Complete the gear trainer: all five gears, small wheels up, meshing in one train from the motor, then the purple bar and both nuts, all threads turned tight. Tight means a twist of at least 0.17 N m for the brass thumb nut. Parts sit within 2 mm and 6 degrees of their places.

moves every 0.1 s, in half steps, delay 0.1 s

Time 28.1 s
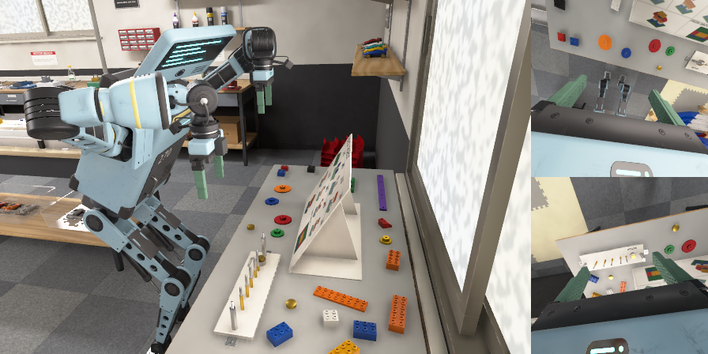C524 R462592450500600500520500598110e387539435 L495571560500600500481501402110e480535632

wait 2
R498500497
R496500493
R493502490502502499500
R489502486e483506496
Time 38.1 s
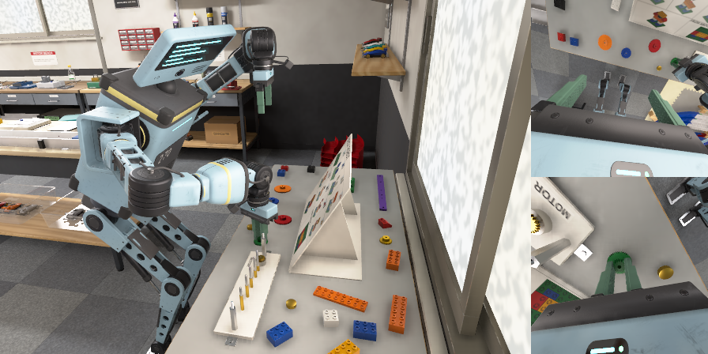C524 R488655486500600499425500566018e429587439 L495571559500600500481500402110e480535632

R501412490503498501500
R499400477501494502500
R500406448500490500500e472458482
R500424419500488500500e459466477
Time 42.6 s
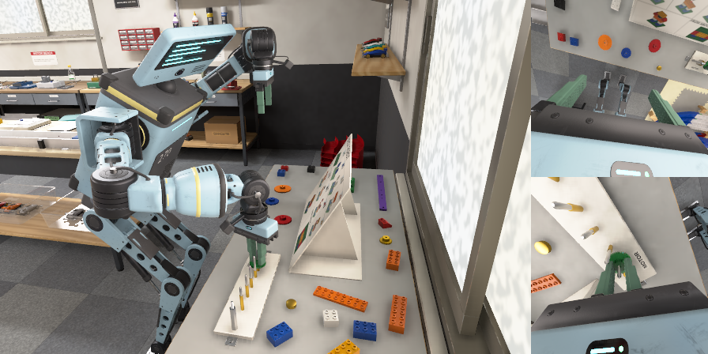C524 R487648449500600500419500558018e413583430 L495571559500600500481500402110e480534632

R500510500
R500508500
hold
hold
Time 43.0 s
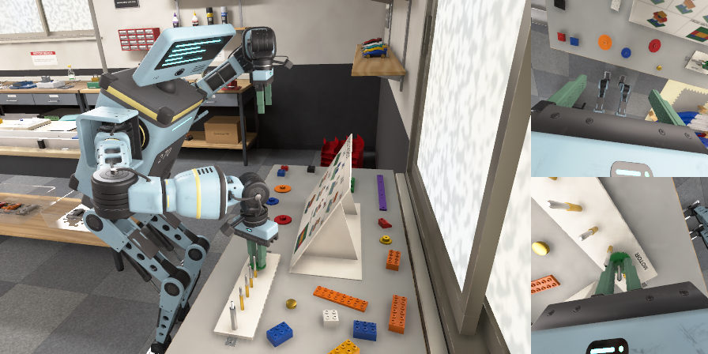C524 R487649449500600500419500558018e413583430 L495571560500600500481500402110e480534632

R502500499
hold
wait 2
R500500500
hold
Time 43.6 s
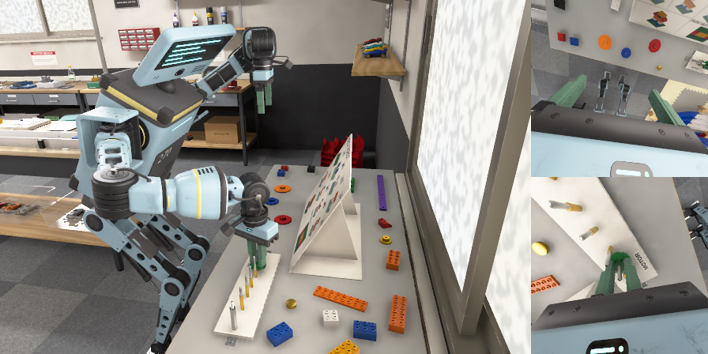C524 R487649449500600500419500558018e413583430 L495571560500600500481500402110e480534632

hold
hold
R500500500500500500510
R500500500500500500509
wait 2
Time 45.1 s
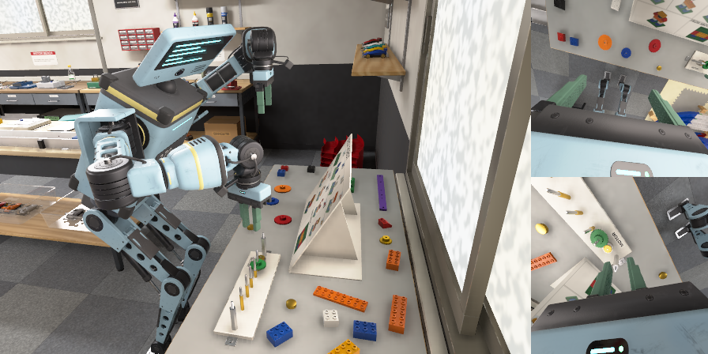C524 R483628465500600500419500558027e413577430 L495571559500600500481501402110e480534632

R467500619
R468500621e547498522
R468500621e558494531
R467500619e562492536
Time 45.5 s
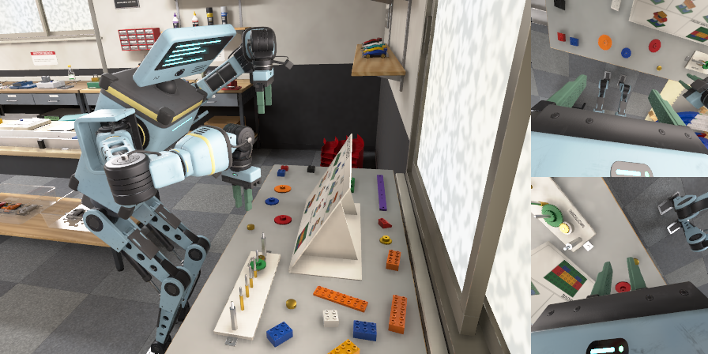C524 R476628491500600500419500558027e421576434 L495571559500600501481501402110e480534632

R467502619e570496545
R469502618e575494556
R472500604
R478498588
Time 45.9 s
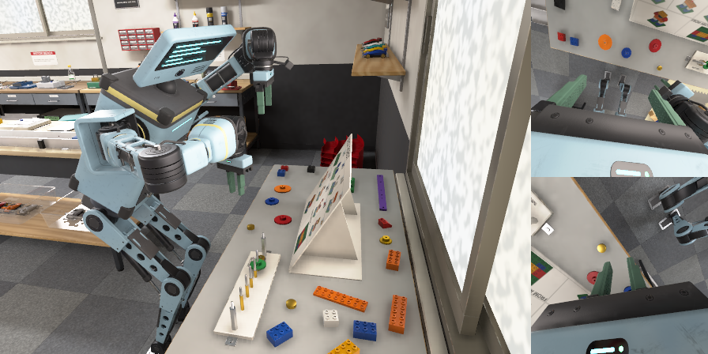C524 R469627517500600499419501558027e437575444 L495571559500600500481501402110e480535632

R480504565
R488500544
R494500523
R498500508
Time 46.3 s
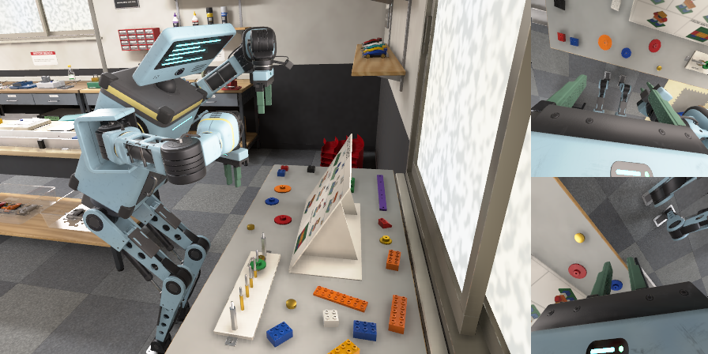C524 R466628529500600500419500558027e447575454 L495571560500600501481501402110e480534632

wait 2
R500500500
B501497502
B502494505
B504490509
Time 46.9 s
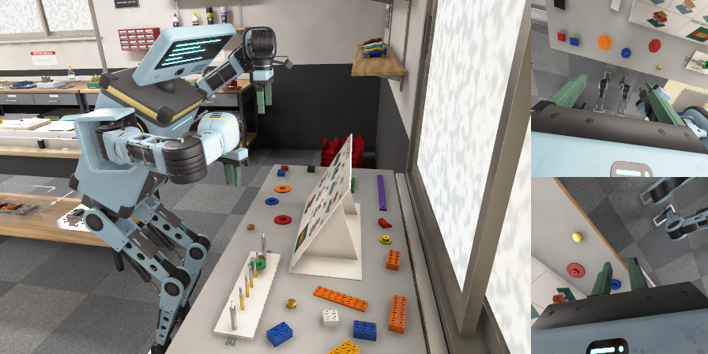C524 R466628530500600500419500558027e448575454 L495571560500600500481500402110e480534632

B506486512
B507482514
B508479517
B509477520
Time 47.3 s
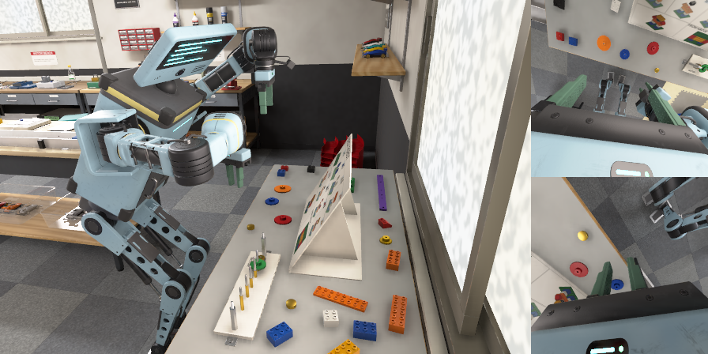C524 R468628527500600500417500555027e453575451 L497571557500600500484500401110e479534630

B510474522
B512472524
B513469526
B514467528
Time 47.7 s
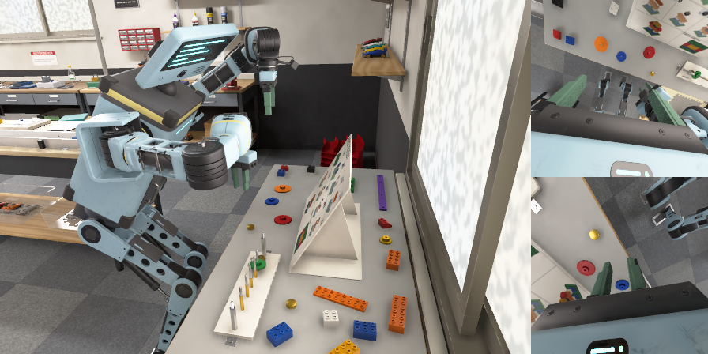C524 R473628521500600500413500550027e463575444 L500571553500600500491500400110e477534624

B514466529
B514464530
B515463531
B516463532
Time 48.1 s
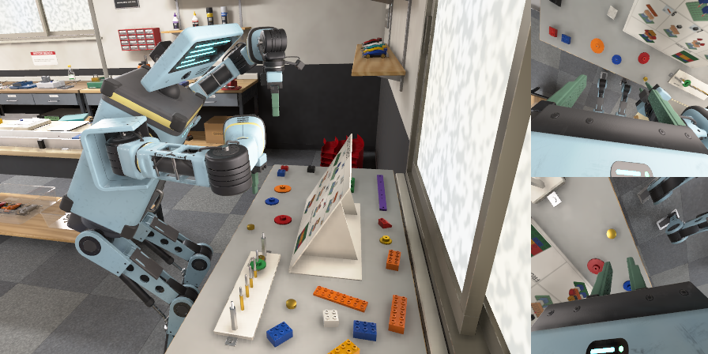C524 R481628514500600500409500542027e478575436 L505571548500600500500500400110e476534617

B516462532
B515462532
B515463531
B515464531
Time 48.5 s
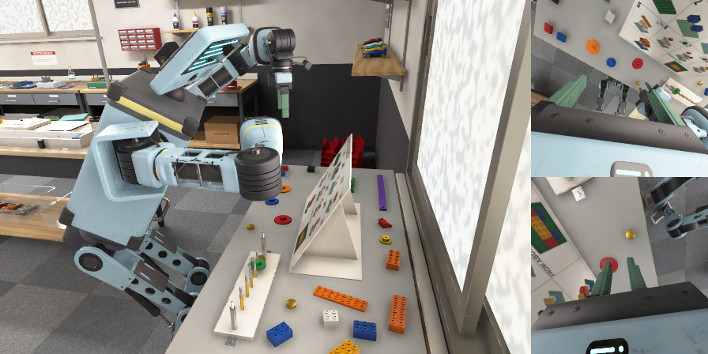C524 R490628506500600500405500533027e495575429 L511571543500600500510500400110e475534609

B515465530
B514467528
B513468527
B512470525
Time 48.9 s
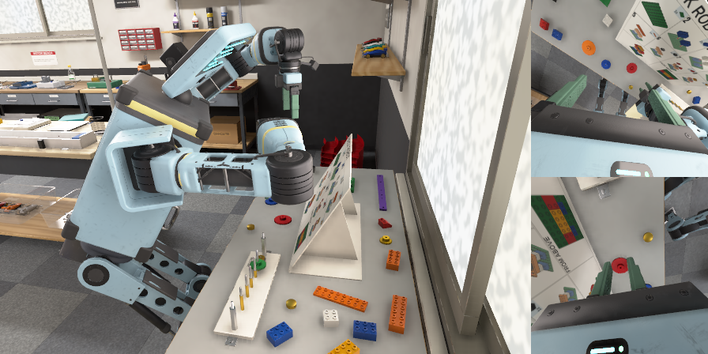C524 R500628501500600500403500524027e511575424 L517571539500600500519500402110e475534601

B511473523
B509476521
B508478518
B507481515
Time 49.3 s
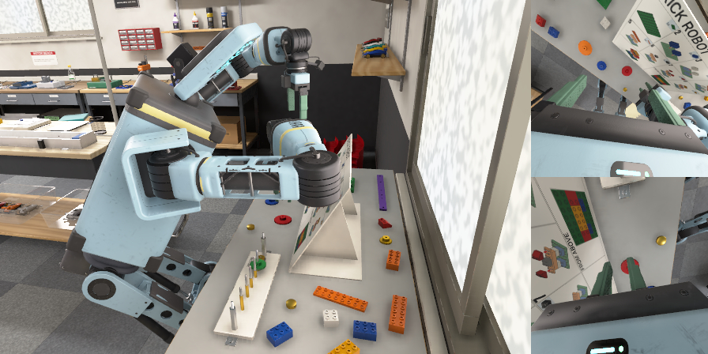C524 R507628497500600500401500517027e524575421 L521571536500600501526501403110e475534595

B506485513
B505489510
B503492507
B502495504
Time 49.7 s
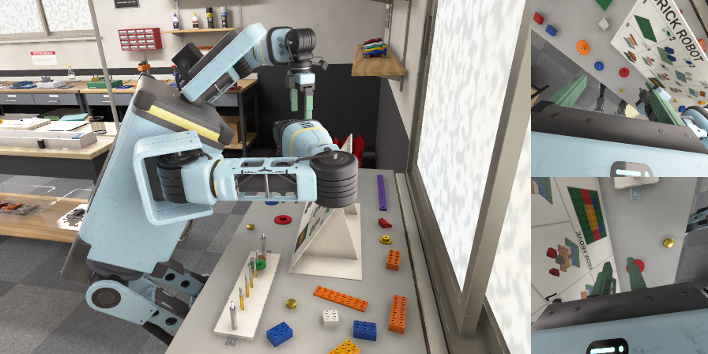C524 R512628495500600500401500513027e532575420 L524571535500600501530501405110e475534591

hold
hold
hold
hold
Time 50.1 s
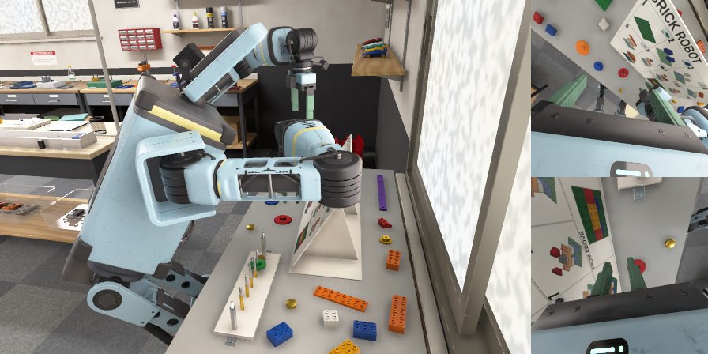C524 R512628494500600500401500512027e533575420 L525571535500600501530501405110e476534591

hold
R501474494500502500506
R501448487500504500500
R502434463503510501500
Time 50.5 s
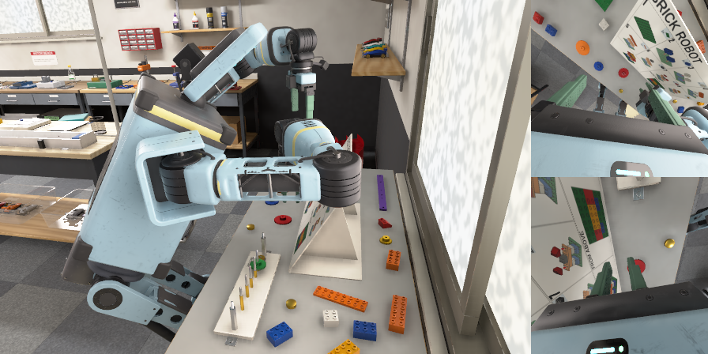C524 R512626494500600500401500513033e533574419 L525571535500600500530500405110e476534591

R504432433504520500500
R507448405507532500500
R508470390508542502500e439496368
R509488389509554503500e422502365
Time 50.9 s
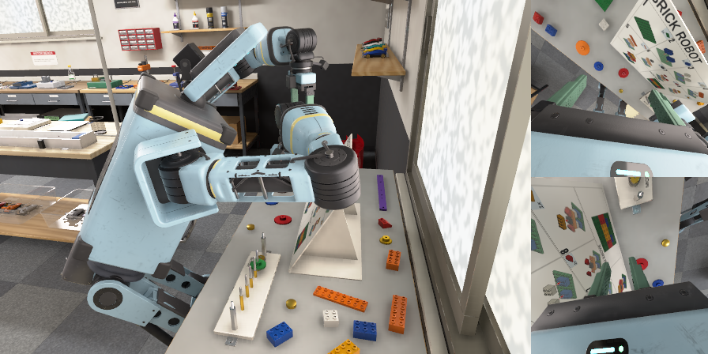C524 R514612480500600504404499528033e527568403 L524571535500600500530500405110e476534591

R510496394511562502500
R509500399512564504500
R507500405512564507500
R510500408513564508500
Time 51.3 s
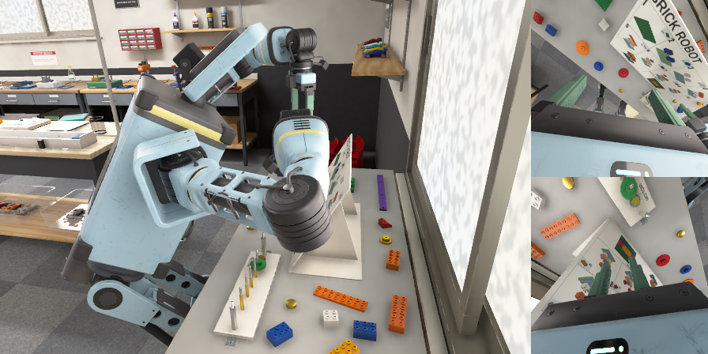C524 R516610457502599512425493566033e507571374 L524571535500600500530500405110e476534591

R512500409514564510500
R522500409514564510500
R536500415515564512500
R555500434514562515500
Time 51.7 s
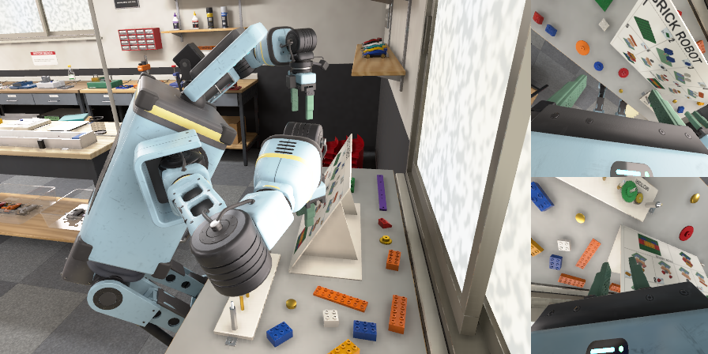C524 R519610436503598522466481592033e482575358 L524571535500600500530500405110e476534591

R575498454513562516500
R588498486514562517500
R594498513515562516500
R592500531515560519500
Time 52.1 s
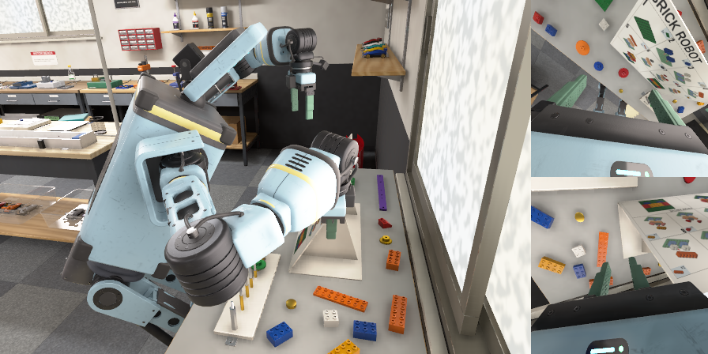C524 R534610426504595531515469594033e478576357 L524571535500600500530500405110e476534591

R589500545516560521500
R585502554517560522500e569496536 Le500500500
R582506557515560524500e566494539
R577514560515558524500e562498541
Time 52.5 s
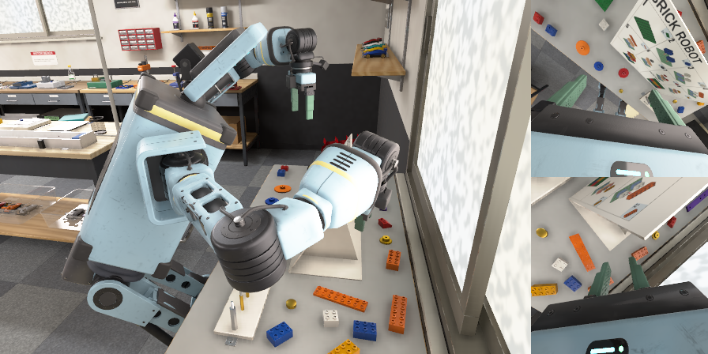C524 R553610435505591540560465572033e493576364 L524571535500600501530501405110e476534591

R571528566516558525500e559504543
R563538569517558527500
R557548570518556529500
R550562577517554530500
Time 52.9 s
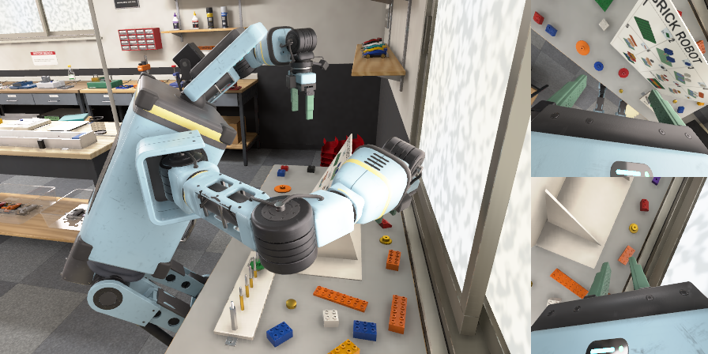C524 R569616448507587548591475533033e505576373 L524571535500600501530501405110e476534591

R543576582516548528500
R532584579512540523500
R522586574511530517500e534530545
R514578565507520510500e530526543
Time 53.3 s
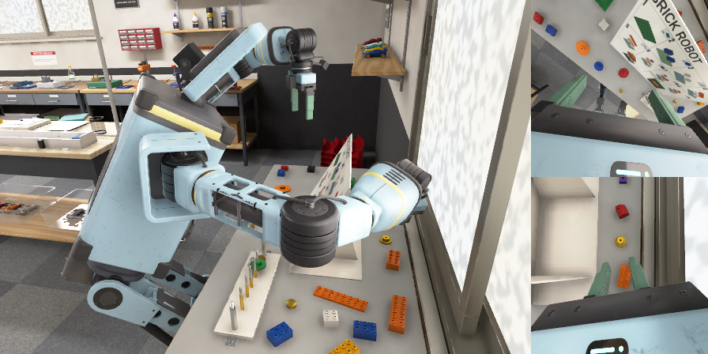C524 R579632464507583555600494496033e516582383 L525571535500600501530501405110e476534591

R509566554504510507500e525522539
R504550540502504503500e517520530
R501534528
R500518514
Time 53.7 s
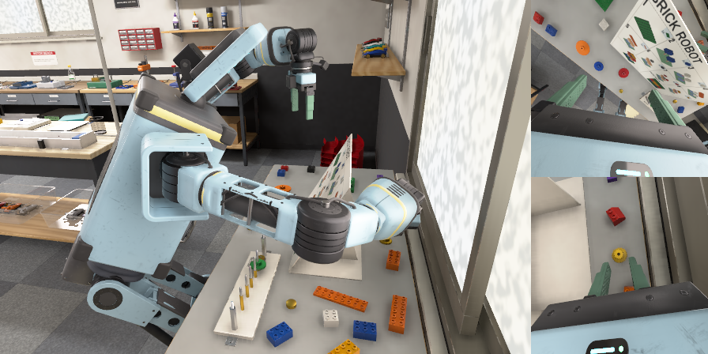C524 R581646475508582557599501486033e521587392 L524571535500600501530501405110e476534591

hold
hold
hold
R502508506
R501516513
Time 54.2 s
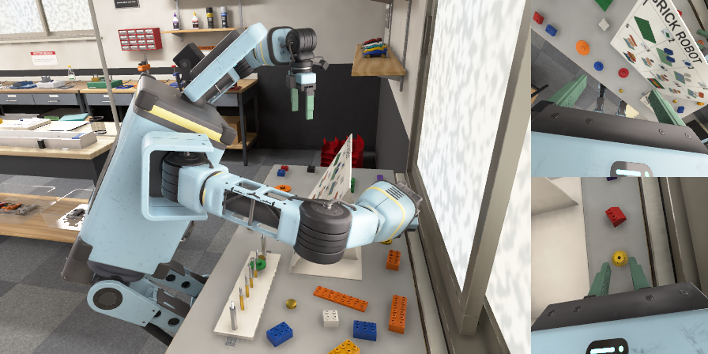C524 R581649477508582557599500486033e522589393 L524571535500600501530500405110e476534591

R501518516
R501518513
R502514511
R501510509
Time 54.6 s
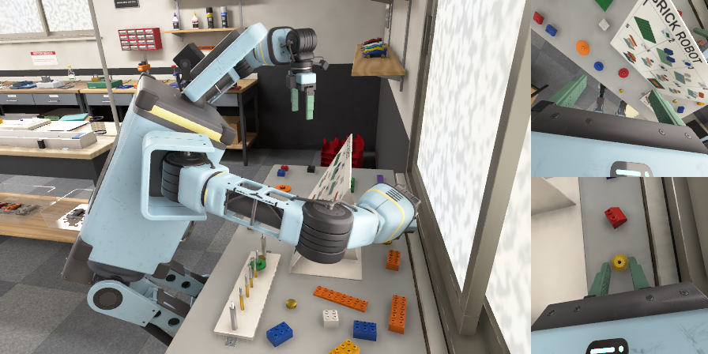C524 R581652480508582557599500486033e523590396 L524571535500600500530500405110e476534591

R502508506
hold
R501502502
R498500501502500499476
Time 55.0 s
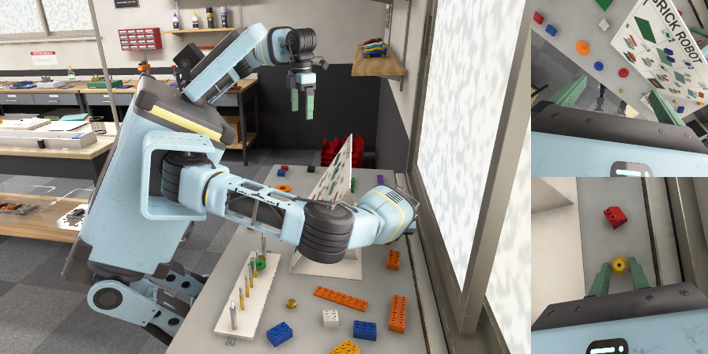C524 R582654481508582557599500486033e523591397 L524571535500600500530500405110e476534591

hold
R500500500
hold
hold
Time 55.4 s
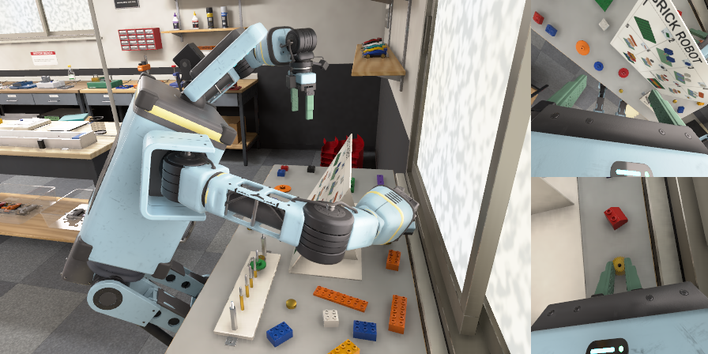C524 R582654481508581558599500486018e523592397 L524571535500600500530500405110e476534591

hold
R497480485
R495456467
R492432451
R484422439
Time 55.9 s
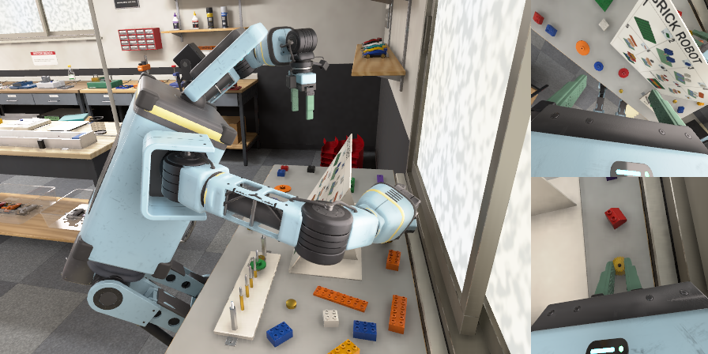C524 R581649478509581558599500486018e522590393 L525571535500600500530500405110e476534591

R474420426498502501500e460458438
R459428419
R445444414501502502500
R432460413501502502500
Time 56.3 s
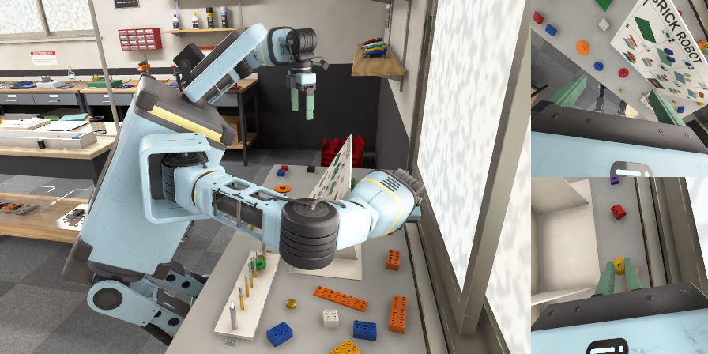C524 R576633463510582557599499484018e513582380 L524571535500600500530500405110e476534591

R423478414501504502500
R416490418
R413498421500502500500
R413500421500502500500
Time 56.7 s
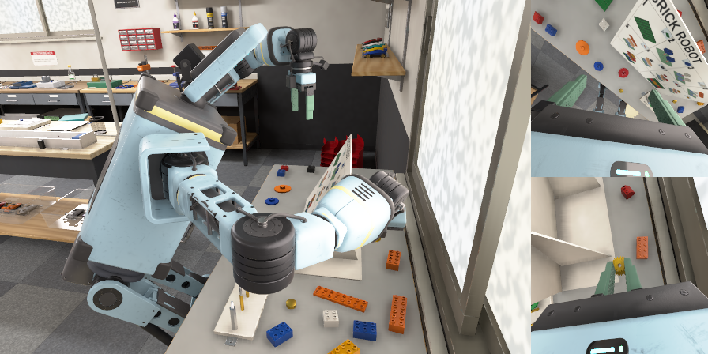C524 R559627444511581558598500482018e493579364 L524571535500600500530500405110e476534591

R412502419499502503500
R412502419499502503500
R414502422500502500500e379494476
R418502425500502500500
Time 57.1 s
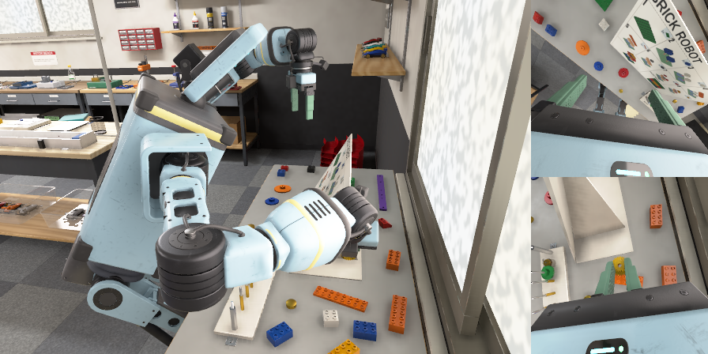C524 R540626426512581557598500479018e468576354 L524571535500600500530500405110e476534591

R428502432
R438502445
R455500460
R471500474
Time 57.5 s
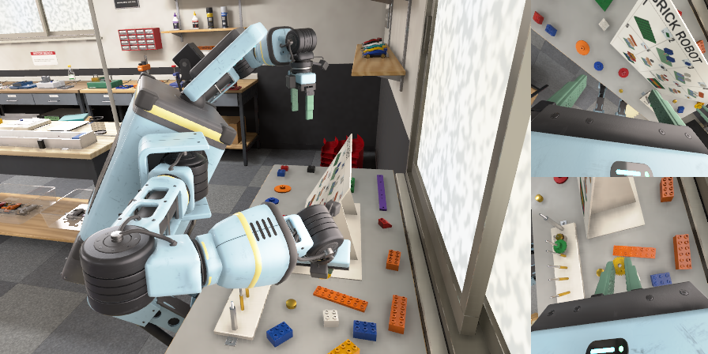C524 R524627412513581557598499478018e445575353 L524571535500600500530500405110e476534591

R486502485
Re496504500
hold
hold
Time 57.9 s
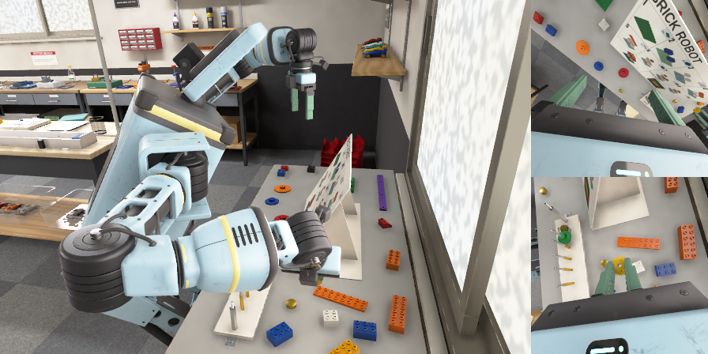C524 R520627408513581557598500479018e439575353 L524571535500600500530500405110e476534591

hold
B499503500
B496509500
R498498501500502500500 B493515499
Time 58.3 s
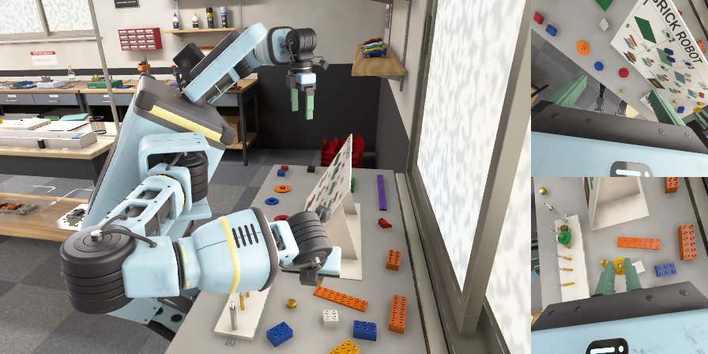C524 R520627408512581557598500479018e439575354 L524571535500600501530501405110e475534591

B491520499
R497498502 B489524499
B487528499
B485532499
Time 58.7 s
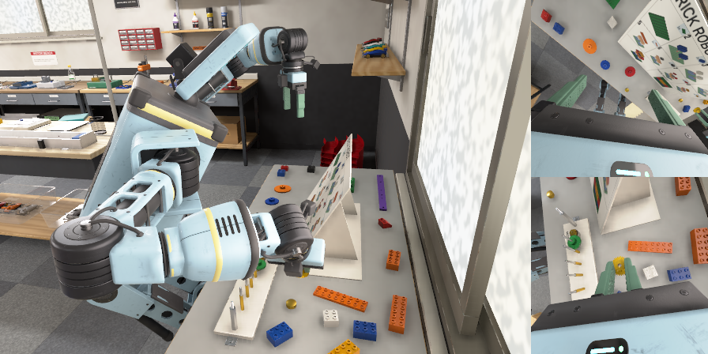C524 R512627416513581557597500477018e432575360 L517571543500600501530501405110e469534598

B484534498
B484535498
B484535499
B484534499
